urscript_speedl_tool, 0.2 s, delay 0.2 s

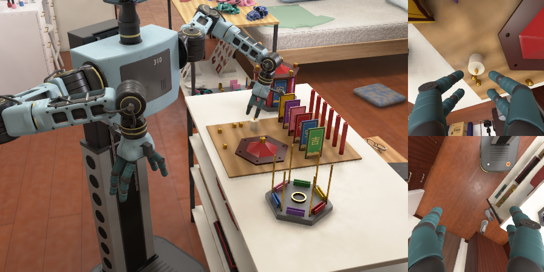R -166 665 903, 0 100 0, 68 0 74, 112, tips 19 -66 131, 19 66 131, -19 66 131, -19 -66 131. L 193 881 1673, -25 97 8, -30 0 -96, 41, tips 19 29 131, 19 -29 131, -19 -29 131, -19 29 131. Base. Camera 979, -1 51 86, 100 1 0

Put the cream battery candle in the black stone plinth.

speedl(in_tool([0.000, 0.000, 0.000, 0.00, 0.00, 0.00]), a=5) # right
rq_move(0) # right
set_thumb([0.000, 0.000, 0.000]) # right
set_index([0.000, 0.000, 0.000]) # right
set_middle([0.000, 0.000, 0.000]) # right
set_ring([0.000, 0.000, 0.000]) # right
speedl(in_tool([0.038, 0.003, 0.098, 0.00, 0.00, 0.01]), a=5) # left
rq_move(160) # left
set_thumb([0.000, 0.000, 0.000]) # left
set_index([0.000, 0.000, 0.000]) # left
set_middle([0.000, 0.000, 0.000]) # left
set_ring([0.000, 0.000, 0.000]) # left
set_base([0.000, 0.000, 0.00])
